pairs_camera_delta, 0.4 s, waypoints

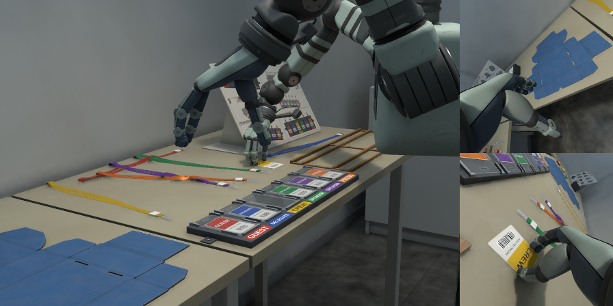R 79 19 1643, 2 97 24, -57 21 -79, 40, tips 13 8 105, 20 60 105, 5 61 105, -8 34 51. L -7 -19 731, 2 97 24, 98 3 -20, 81, tips 13 10 103, 18 -89 104, 3 -90 105, -11 -90 102. Base. Camera 427, -2 -97 -24

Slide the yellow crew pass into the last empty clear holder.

R: position x=+2 y=-4 z=+1 rotation rx=-0.2 ry=+0.4 rz=-0.4 grip=-15 thumb thumb_x=+0 thumb_y=+13 thumb_z=-1 index index_x=+0 index_y=-2 index_z=+0 middle middle_x=+0 middle_y=-6 middle_z=-1 ring ring_x=+0 ring_y=+1 ring_z=-2 | L: position x=-1 y=-1 z=+2 | base forward=+0 left=+0 turn_left=+0.0
